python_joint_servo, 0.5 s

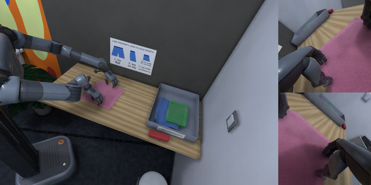R joints 68 10 -104 77 46 -87 143, 520 39 21, -1 0 -100, 69 -73 0, 52, tips 17 13 124, 27 81 125, 6 81 124, -16 81 121. L joints 52 35 -61 53 92 -39 -41, 688 185 26, 1 1 -100, -63 78 0, 53, tips 17 -12 124, 27 -81 125, 6 -81 124, -16 -81 121. Torso joints 755. Base. Camera 343 -808 954, 41 60 -69, 88 -45 14
right.servo_j([1.181, 0.182, -1.809, 1.349, 0.798, -1.517, 2.502])
right.gripper.move(0.052)
right.move_thumb(0.017, 0.013, 0.124)
right.move_index(0.027, 0.081, 0.125)
right.move_middle(0.006, 0.081, 0.124)
right.move_ring(-0.016, 0.081, 0.121)
left.servo_j([0.899, 0.609, -1.070, 0.917, 1.604, -0.685, -0.707])
left.gripper.move(0.053)
left.move_thumb(0.017, -0.012, 0.124)
left.move_index(0.027, -0.081, 0.125)
left.move_middle(0.006, -0.081, 0.124)
left.move_ring(-0.016, -0.081, 0.121)
torso.move(0.755)
base.move(0.000, 0.000, 0.000)

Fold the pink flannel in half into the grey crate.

right.servo_j([1.176, 0.178, -1.813, 1.342, 0.794, -1.512, 2.504])
right.move_thumb(0.017, 0.012, 0.123)
right.move_index(0.026, 0.081, 0.124)
right.move_middle(0.006, 0.081, 0.125)
right.move_ring(-0.016, 0.081, 0.122)
left.servo_j([0.897, 0.598, -1.066, 0.900, 1.608, -0.683, -0.722])
left.gripper.move(0.052)
